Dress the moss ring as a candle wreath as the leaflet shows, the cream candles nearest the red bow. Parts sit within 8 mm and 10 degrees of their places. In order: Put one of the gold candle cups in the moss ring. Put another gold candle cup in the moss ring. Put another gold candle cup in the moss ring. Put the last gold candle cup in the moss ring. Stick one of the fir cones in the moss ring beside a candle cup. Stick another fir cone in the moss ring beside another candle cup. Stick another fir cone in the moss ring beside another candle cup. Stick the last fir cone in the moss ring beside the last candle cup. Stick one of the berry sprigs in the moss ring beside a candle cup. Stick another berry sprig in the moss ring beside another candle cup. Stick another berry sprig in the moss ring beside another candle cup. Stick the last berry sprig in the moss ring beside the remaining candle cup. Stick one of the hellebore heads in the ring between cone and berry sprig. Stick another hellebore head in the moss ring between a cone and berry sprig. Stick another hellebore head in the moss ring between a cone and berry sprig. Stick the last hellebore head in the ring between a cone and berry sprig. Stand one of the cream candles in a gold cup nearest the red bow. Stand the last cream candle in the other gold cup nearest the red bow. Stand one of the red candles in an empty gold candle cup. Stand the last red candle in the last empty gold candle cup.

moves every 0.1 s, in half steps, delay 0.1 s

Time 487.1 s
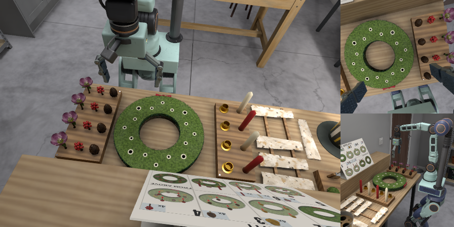C556 R479614351500600500400500506138e481534438

hold
B500502500
B499506499
B497513497
B495519496
B495524496
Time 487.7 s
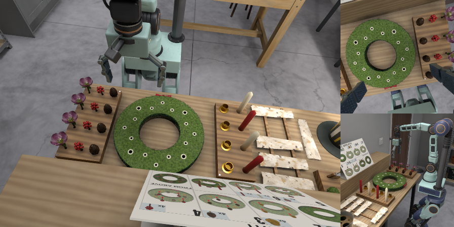C556 R484614352500600500400500507138e486534439

B494528495
B493532494
B493534493
B493535493
B493534494
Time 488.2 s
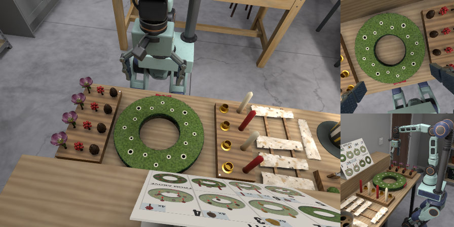C556 R499614354500600500400500509138e503534441

B493533494
B493530494
B494525495
B495521496
B497516497
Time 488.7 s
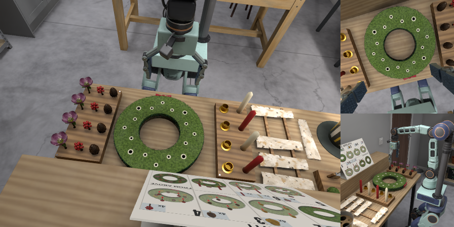C556 R512614357500600500401500511138e518534443

B498509499
hold
hold
hold
hold
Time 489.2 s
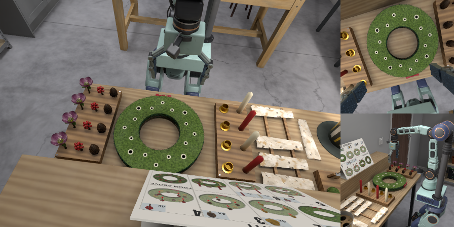C556 R514614357500600500401500512138e520534444

hold
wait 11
R500498500499500502500
hold
hold
hold
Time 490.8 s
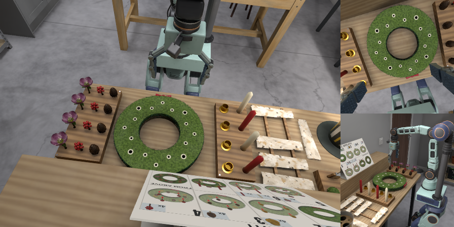C556 R514614357499600499401500512138e521534444

hold
hold
hold
R500498500
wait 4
R500498500
hold
hold
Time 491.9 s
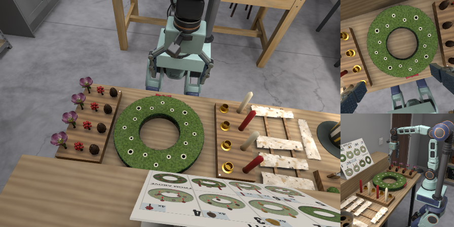C556 R515613357499600499401500512138e521534444

Re520500502
Re540502498
Re570504494
R499502502e602508487
R499502502500500500460e554502494
R511504504500508500460
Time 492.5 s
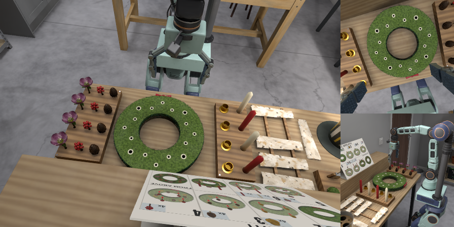C556 R514613357499600499401500512138e521534444

R531508511500520500460
R545514514500530500460
R500500500500500500460
R481494493500486500460
R487496495501494498460
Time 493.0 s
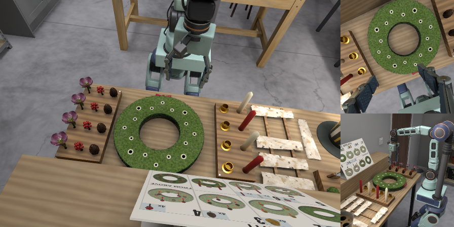C556 R518614358499600499402499519082e521534445

R502500501500500500471
hold
hold
R508506491500508500500
R524516479500520500500
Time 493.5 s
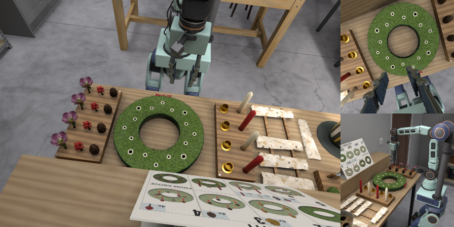C556 R518614358499600499402500520045e521534444

R537526475500530500500
R546534480500534500500
R548538488500536500500
R550538497498538499500
R551538504498538499500
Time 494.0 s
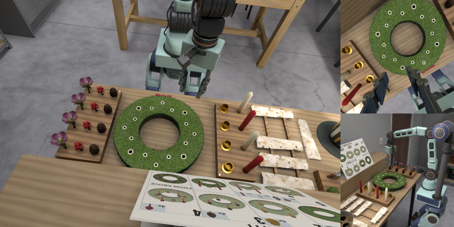C556 R529623353499600500412499548045e522535438

R549538507498536499500
R547540511499536497500
R548540516499538497500
R546538517500538500500
R546538520500538500500
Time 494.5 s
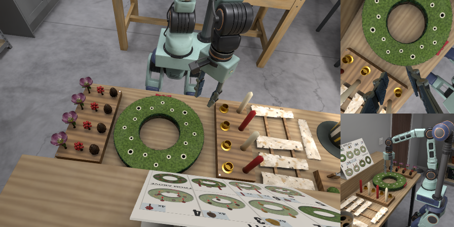C556 R542633356499600500435500576045e524535436

R545540521501536498500
R546540524499538497500
R543540525498538499500
R542538527500538500500
R542538527501536498500
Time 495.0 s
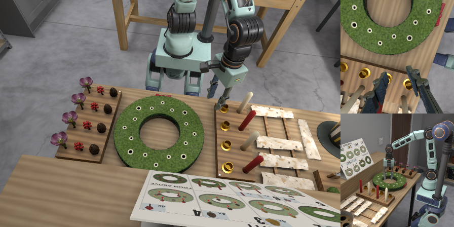C556 R554644362499600500465500594045e526536435

R544540528501538498500
R542540527498538499500
R541540528498536499500
R540542530501534498500
R540542530501528498500
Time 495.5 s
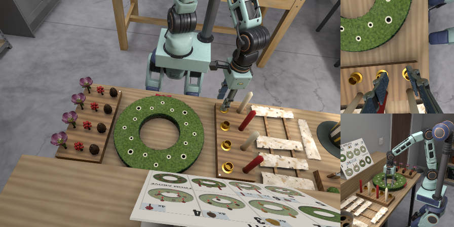C556 R566655369500600500500500600045e530537432

R537540528500518500500
R532534525
R519522515
R508508507
hold
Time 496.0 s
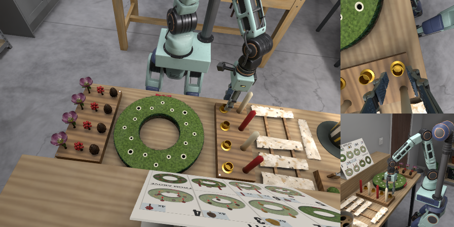C556 R574664375499600500511500599045e533538429

hold
R498502499
R496516500
R493530500
R496532500
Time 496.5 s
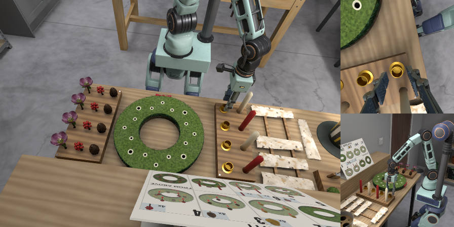C556 R573667375500600500511500599045e534539427

R500528500500500500478
R500518500
hold
hold
hold
